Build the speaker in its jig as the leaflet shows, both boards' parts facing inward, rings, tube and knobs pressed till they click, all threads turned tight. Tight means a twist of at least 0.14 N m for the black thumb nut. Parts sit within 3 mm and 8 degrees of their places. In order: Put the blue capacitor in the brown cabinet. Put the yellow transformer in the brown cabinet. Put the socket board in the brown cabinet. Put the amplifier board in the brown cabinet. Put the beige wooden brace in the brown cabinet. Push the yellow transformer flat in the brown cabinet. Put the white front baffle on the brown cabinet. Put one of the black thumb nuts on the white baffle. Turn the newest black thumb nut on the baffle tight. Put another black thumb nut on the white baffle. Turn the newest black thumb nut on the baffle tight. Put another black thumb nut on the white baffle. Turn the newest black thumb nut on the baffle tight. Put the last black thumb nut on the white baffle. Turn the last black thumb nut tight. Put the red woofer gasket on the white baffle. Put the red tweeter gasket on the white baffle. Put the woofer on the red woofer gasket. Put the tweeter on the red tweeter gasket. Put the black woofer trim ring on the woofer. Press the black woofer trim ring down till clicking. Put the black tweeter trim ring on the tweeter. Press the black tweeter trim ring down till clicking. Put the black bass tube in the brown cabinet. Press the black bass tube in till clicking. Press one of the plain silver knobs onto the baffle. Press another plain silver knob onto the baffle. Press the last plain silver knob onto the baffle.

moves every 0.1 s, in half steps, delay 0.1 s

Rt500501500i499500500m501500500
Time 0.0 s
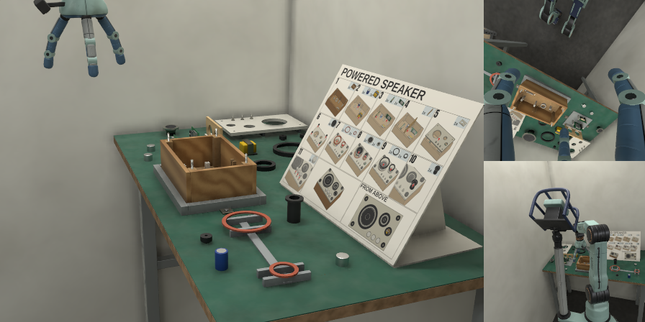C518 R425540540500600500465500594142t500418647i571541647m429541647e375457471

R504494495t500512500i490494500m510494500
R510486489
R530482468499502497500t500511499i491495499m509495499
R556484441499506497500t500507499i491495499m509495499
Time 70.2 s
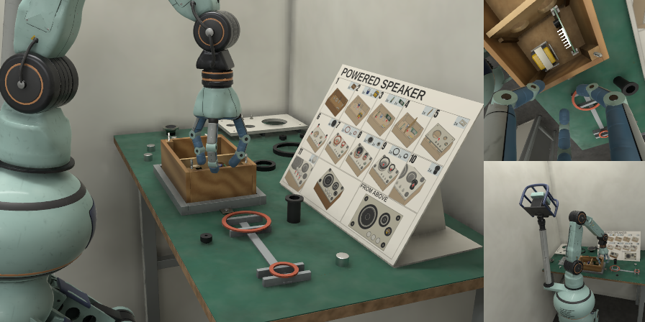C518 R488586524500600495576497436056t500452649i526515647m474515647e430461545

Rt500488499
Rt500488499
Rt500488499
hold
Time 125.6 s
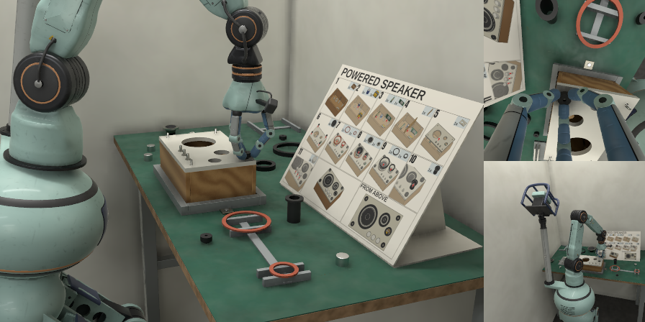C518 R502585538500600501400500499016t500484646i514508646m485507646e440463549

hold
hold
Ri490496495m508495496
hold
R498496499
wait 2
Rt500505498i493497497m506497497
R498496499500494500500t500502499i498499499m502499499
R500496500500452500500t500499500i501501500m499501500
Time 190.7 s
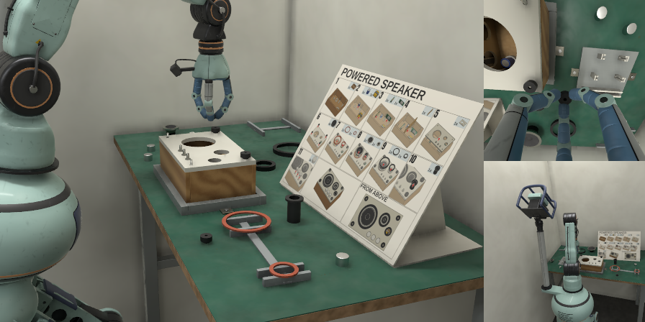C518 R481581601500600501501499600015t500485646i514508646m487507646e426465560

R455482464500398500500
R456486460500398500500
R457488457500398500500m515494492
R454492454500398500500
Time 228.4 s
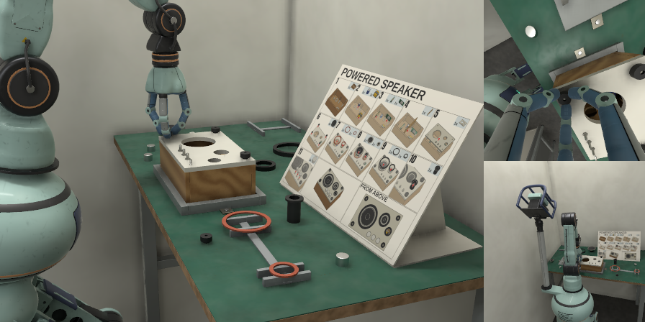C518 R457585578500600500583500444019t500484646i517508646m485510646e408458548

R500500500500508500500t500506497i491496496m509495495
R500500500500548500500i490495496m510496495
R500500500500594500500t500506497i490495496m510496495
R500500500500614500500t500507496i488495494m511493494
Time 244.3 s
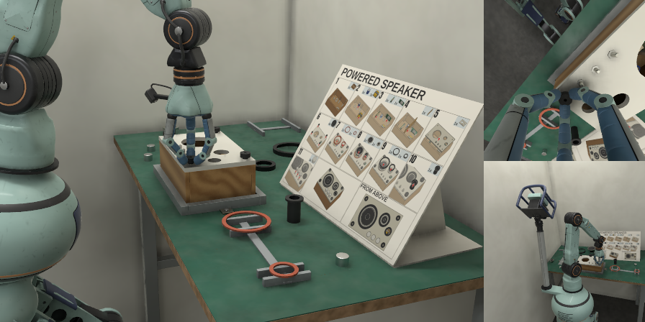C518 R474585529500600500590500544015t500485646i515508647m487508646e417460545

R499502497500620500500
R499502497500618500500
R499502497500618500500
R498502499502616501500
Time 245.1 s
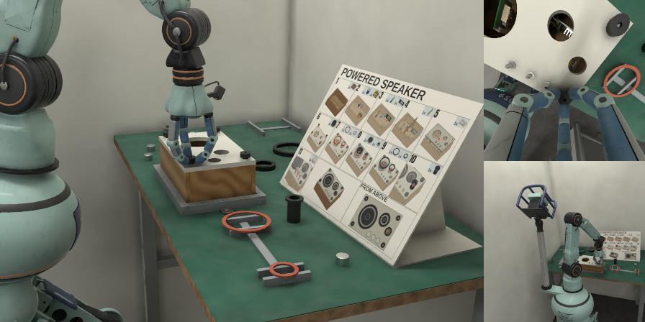C518 R474585529500600501526501403015t500484646i515507646m487507645e416460545

R500502500500618500500
R500502500499616502500
R500502500499616502500
R500502500500618500500
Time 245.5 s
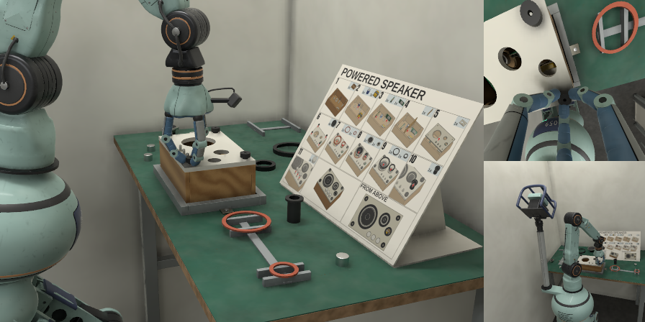C518 R474585529501600501433501425015t500484646i514508646m487507645e416460545

R500502500500618500500
R500502500499614502500
R500502500499576502500
R500502500500530500500
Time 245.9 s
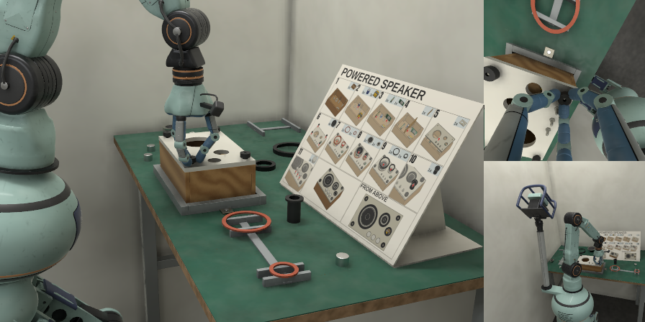C518 R475585529501600500400501492015t500484646i514508646m486507646e416460545

Rt501511495m512495494
hold
R500502500500500500500
hold
Rt501509496i486493492m510496495
R500500500t500504498i494497497m504498498
R500496500500498500500t500499500i501500500m499500500
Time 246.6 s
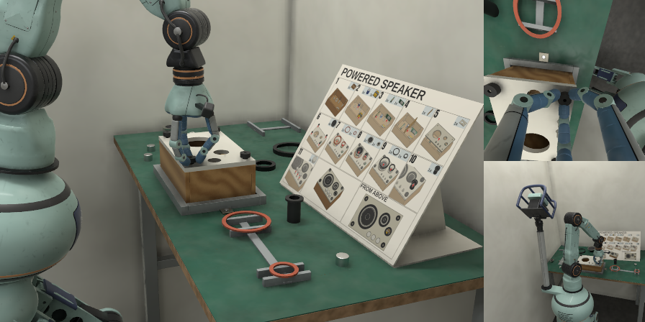C518 R475585529501600500400501506015t500484646i514508646m486507646e416460545

R500494500500460500500t500497500i502501500m498501500
R500494500500412500500t500496500i503502500m497502500
R500496500500386500500
R500498500500382500500
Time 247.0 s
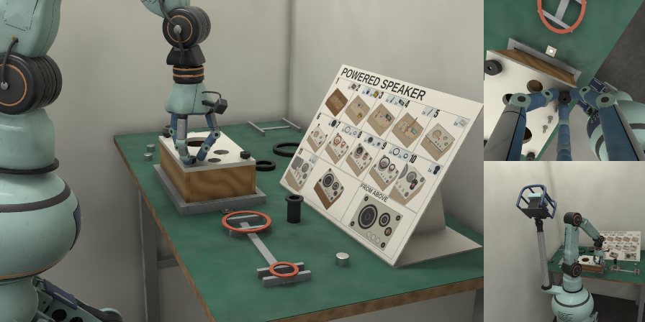C518 R475584529501600500407501464022t500481646i517510647m483509646e416460545

R501500498500382500500i502501500
R499500497500382500500t500499500m499501500
R498500499500380500500
R500500500500382500500
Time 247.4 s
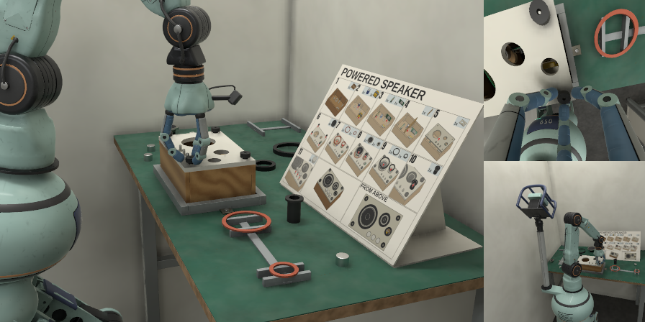C518 R474584529500600500470500405026t500479646i518511646m482510646e416460545

R500500500500382500500t500499501m499501501
R501500498500380500500
R500500500500380500500
R500500500500380500500
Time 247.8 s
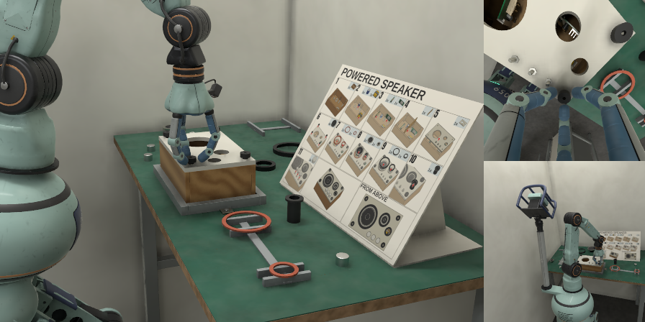C518 R474584529500600500556500417028t500478647i519511647m481511647e416460545

R500500500500382500500
R500500500500382500500
R500500500500380500500
R500500500500382500500
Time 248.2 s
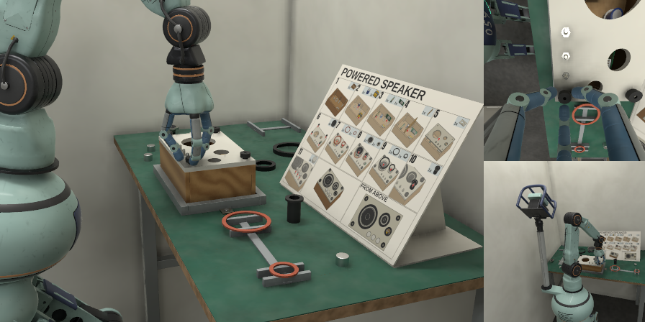C518 R474584529500600500600500503028t500478647i519511647m481511647e416460545

R500500500500382500500
R500500500500382500500
R500500500500382500500
R500500500500382500500
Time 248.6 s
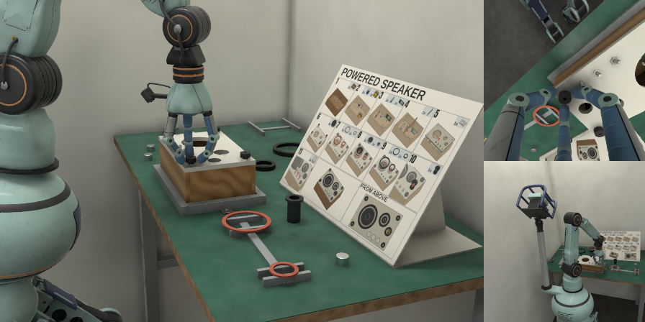C518 R474584529500600500569500573028t500478647i519511647m481511647e416460545

R500500500500382500500
R500500500500382500500
R500500500500382500500
R500500500501382498500
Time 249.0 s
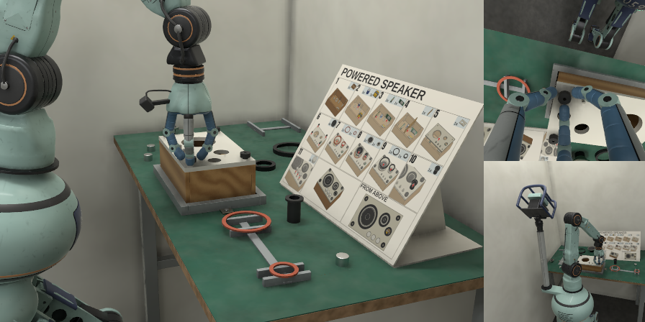C518 R474584529500600500486500599028t500478647i519511647m481511647e416460545

R500500500501382498500
R500500500500384500500
R500500500500420500500
R500500500500468500500
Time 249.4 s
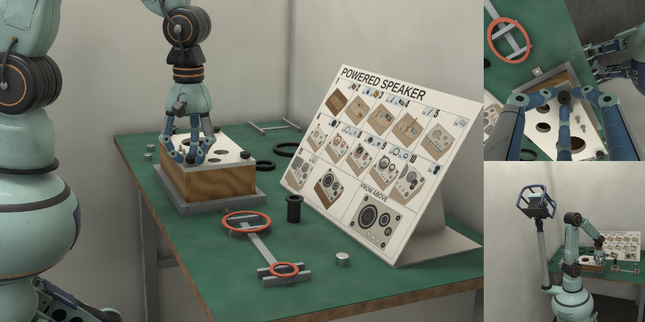C518 R474584529500600500414500551028t500478647i519511647m481511647e416460545

hold
hold
R500502500t500506500i496497500m505497500
R500504500500502500500
R500504500t500506500m505497500
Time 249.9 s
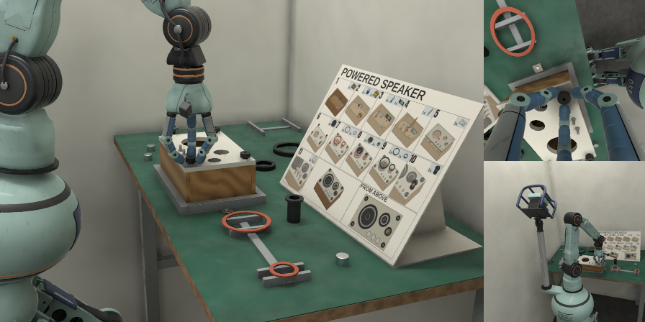C518 R474585529500600500413500550024t500481647i517510647m483510647e416460545

R500504500500508500500t500503499i498499499m503498499
R500502500500550500500t500505497i494497497m507496496
R500502500500594500500t500507496i492496496m509494495
R500502500500614500500t500508496i491495495m510493494
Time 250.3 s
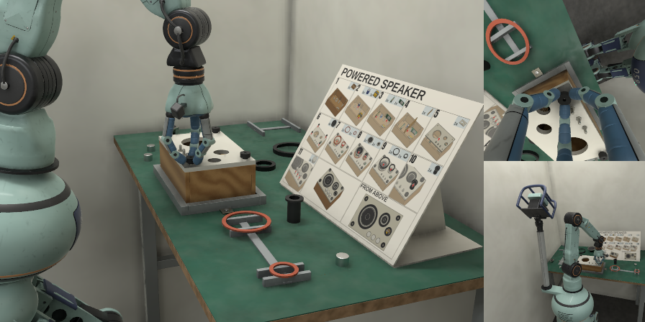C518 R475585529500600500437500578017t500484646i515508646m486509646e416460545

R500500500499618502500t500509496i489494495m511492494
R500500500499618502500t500510496i488494494m512491493
R500500500500620500500t500511495i486493493m513490492
R500500500500618500500
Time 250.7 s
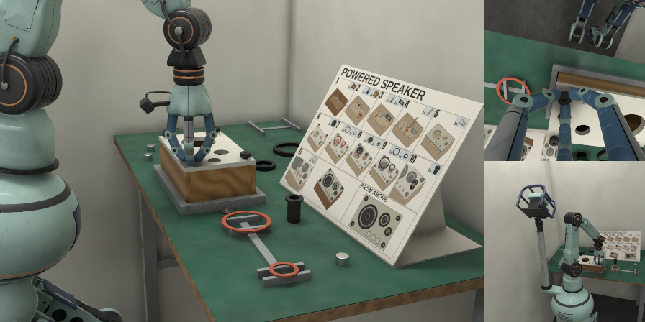C518 R475585529500600500521500598016t500485646i514508646m487509646e416460545

R500500500500618500500m512489492
R500500500500620500500i487493493
R501500498502618501500
R501500498502618501500
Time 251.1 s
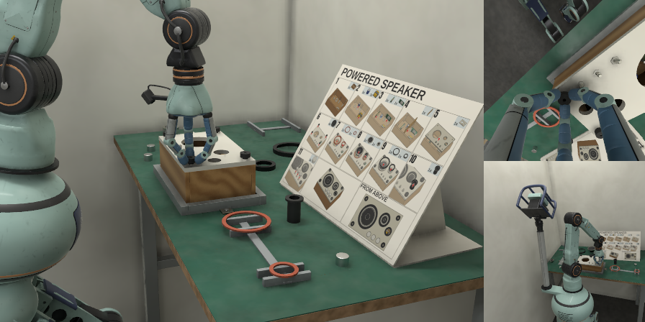C518 R474585529500600500589500545016t500485646i514508646m487509646e416460545

R500500500499620502500
R500500500499620502500
R501500498500620500500
R501500498500618500500
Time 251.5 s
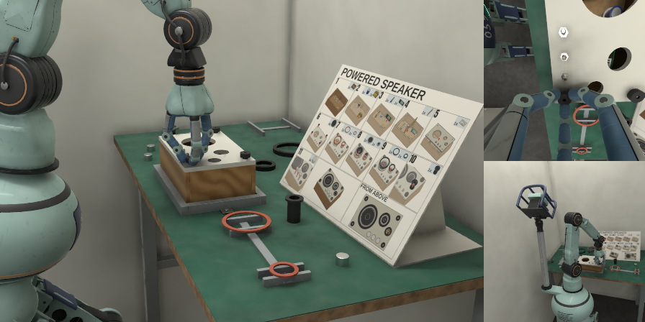C518 R475585529500600500590500457015t500484646i514508646m487509646e417460545

R500500500500618500500
R500500500500616500500
R500500500500616500500
R500500500500618500500
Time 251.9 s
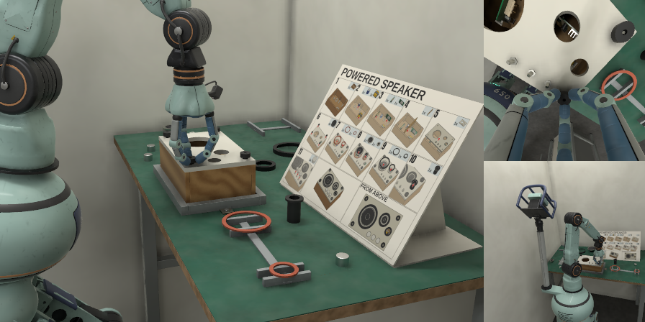C518 R475585529500600500524500403015t500484646i514508646m487509646e417460545

R500500500500620500500
R500498500500620500500m511489493
R500498500499620502500
R500500500499618502500
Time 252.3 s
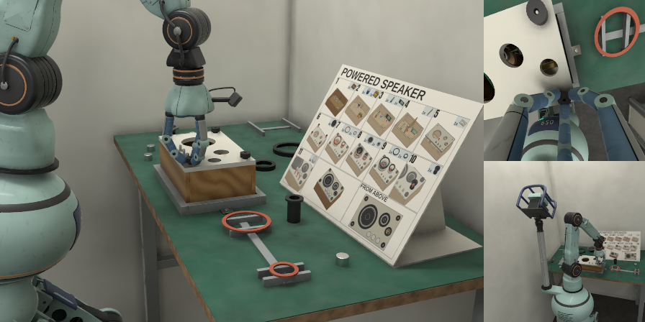C518 R475585529500600500439500421016t500484646i514508646m486508646e417460545

R500500500500618500500
R500500500500618500500
R500500500500612500500
R500498500500570500500i489492493
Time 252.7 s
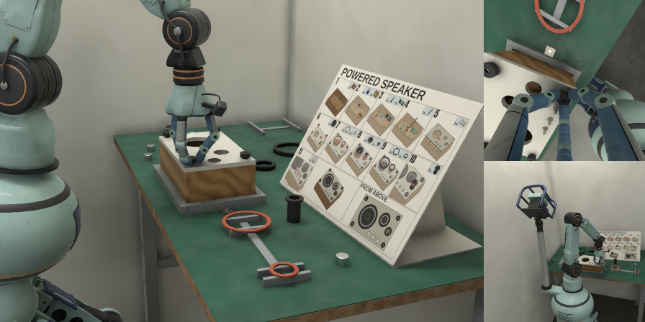C518 R474585529500600501401500486016t500484646i513508646m486508646e416460545

hold
Rt500510495i491493495m510491494
Rt500508496i493495496m508492495
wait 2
Rt500504498i496497498m504496498
R500494500500494500500t500501500i499500500m501500500
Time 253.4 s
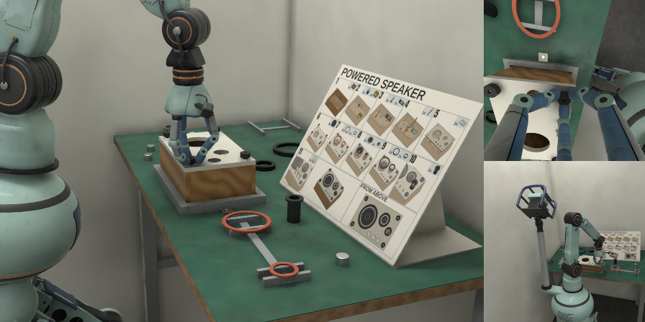C518 R474585529501600500400501507016t500484646i514508646m486508646e416460545

R500494500500452500500t500498500i502501500m498501500
R500494500500406500500t500496500i503502500m497502500
R500496500500386500500
R500500500500382500500
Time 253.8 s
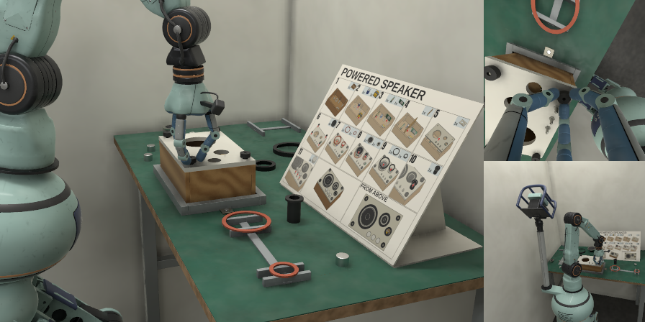C518 R474584529500600500404500471021t500481647i515509646m484509647e416460545

R500500500500380500500t500498500
R500500500501382498500i501500500m499501500
R500500500501382498500i502500500
R500500500500382500500
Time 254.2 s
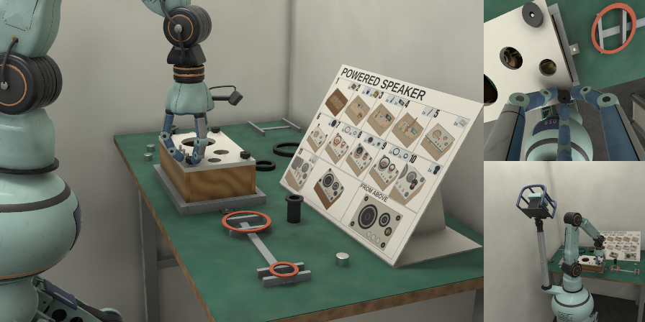C518 R474584529500600500463500407025t500479647i517510646m482510647e416460545

R500500500500382500500m499500500
R500500500501382498500i501501501
R500500500501382498500
R500500500500382500500
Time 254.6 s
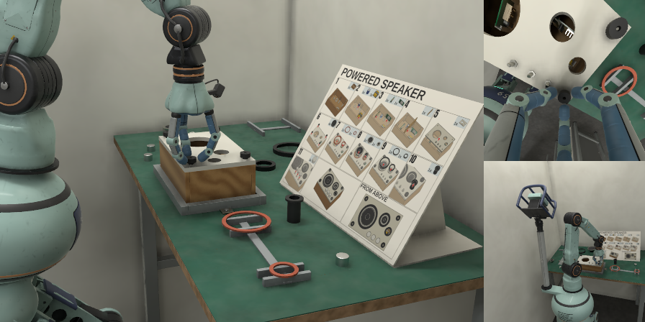C518 R474584529500600500549500413027t500478647i519510646m481511647e415459545

R500500500500380500500
R500500500500380500500
R500500500500380500500
R500500500500382500500
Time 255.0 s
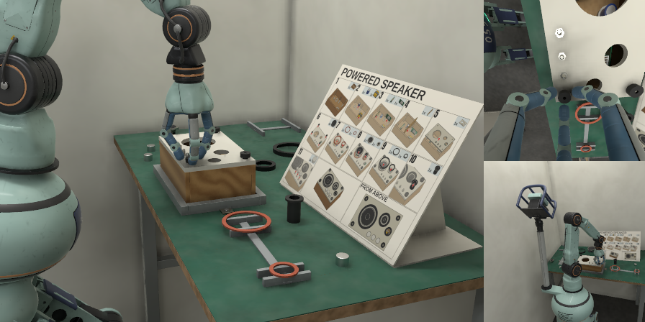C518 R474584529500600500600500495028t500478647i520511647m481511647e416460545

R500500500501382498500
R500500500501382498500
R500500500500382500500
R500500500498380499500
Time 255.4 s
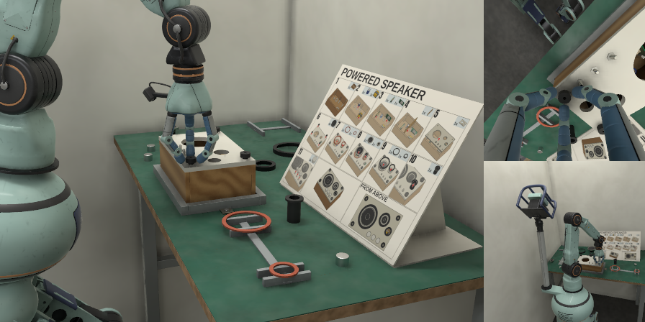C518 R474584529500600501567499574028t500478647i520511647m481511647e416460545

R500500500498380499500
R500500500500384500500
R500500500500382500500
R501500498501382498500
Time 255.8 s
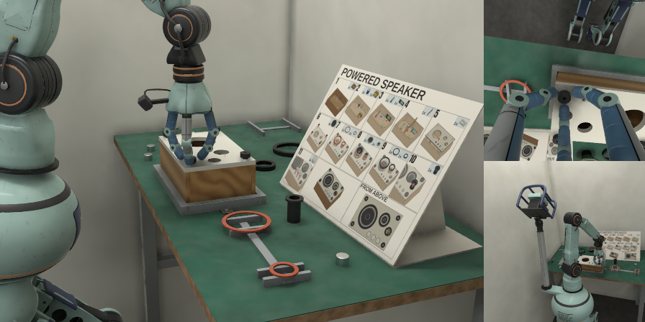C518 R474584529500600500483500599028t500478647i520511647m481511647e416460545

R500500500501380498500
R500500500500390500500
R500500500500432500500
R500500500500474500500
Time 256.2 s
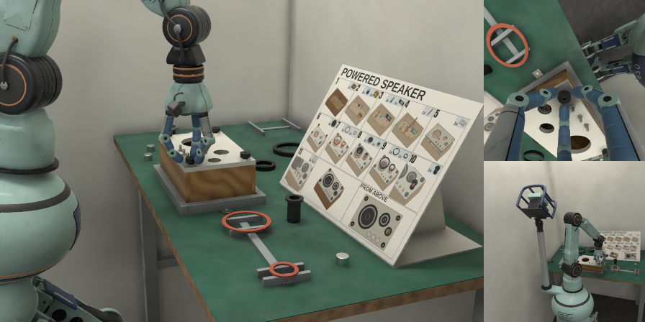C518 R474584529500600500416500555028t500478647i520511647m481511647e416460545

hold
hold
R500504500500502500500t500505500i495497500m505498500
R500506500
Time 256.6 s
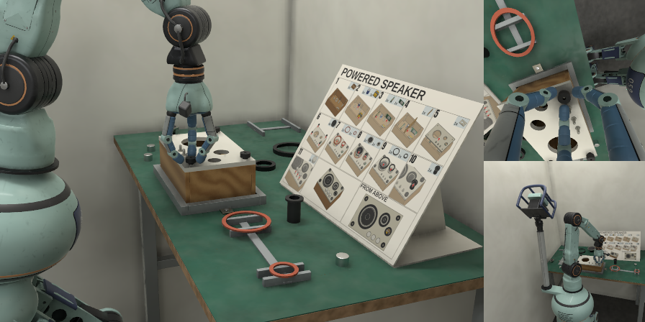C518 R474584529500600500414500551028t500478647i519511647m481511647e416460545

R500506500t500505500i495497500m505497500
R500504500500508500500t500503499i496498498m504498498
R500502500500550500500t500506497i491495495m508495495
R500502500500594500500t500510495i487493493m512492493
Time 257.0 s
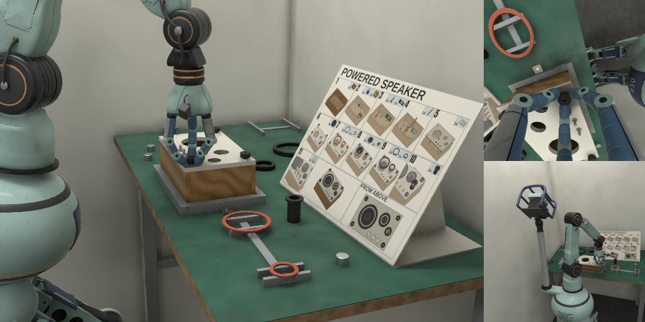C518 R475585529500600500418500557018t500483647i515508647m485509647e416460545

R500500500500616500500t500508496i488495494m510493494
R500500500499620502500t500508496i487495494m511492494
R500500500499620502500t500509496i486494493m513491493
R502500501500618500500t500510495i485494492
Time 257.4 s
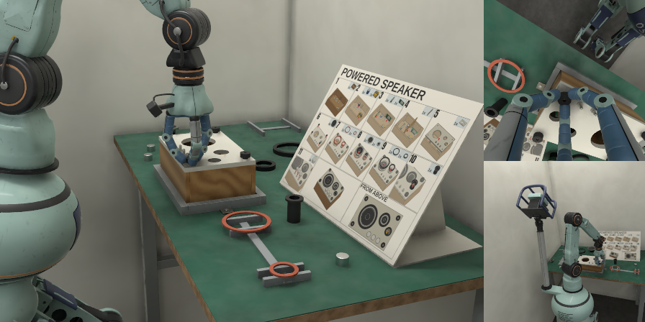C518 R474585529500600500489500599016t500485646i514507646m486509646e417460545

R502500501500620500500
R500498500500620500500
R500498500500618500500
R503500499500618500500
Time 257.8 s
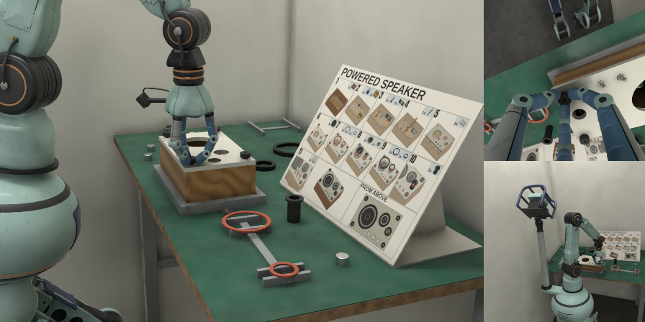C518 R474585529500600500571500571015t500485646i514507646m487509646e416460545

R503500499502620501500
R501498498502618501500
R501498498499620502500
R500500500499618502500i484496492m512490492
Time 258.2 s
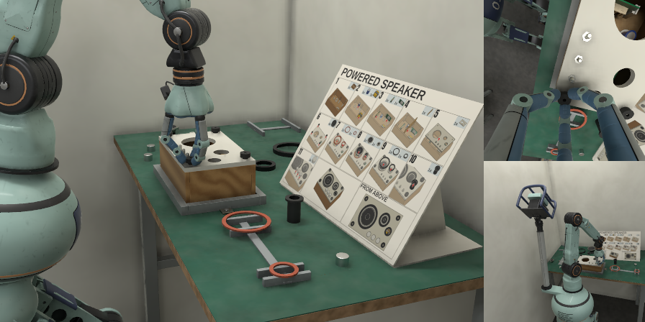C518 R474585529500600500599500489015t500484646i515507646m487509646e417460545

R501500498500620500500
R501498498500620500500
R500498500500620500500
R500498500500620500500
